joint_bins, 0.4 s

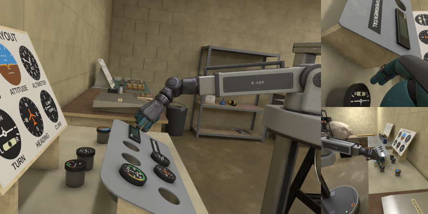R joints 36 79 45 41 -53 -105, 601 -284 85, 31 -33 -89, 74 67 1, 75, tips 15 0 122, 24 85 123, 7 95 123, -8 31 78, -18 32 70. Torso joints 669. Base. Camera 1009 572 368, -48 -86 -18, -88 47 11

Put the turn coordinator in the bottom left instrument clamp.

128 120 130 132 134 122 139 128 138 128 128 129 128 128 117 128 128 128 128 128 128 128 128 128 128 128
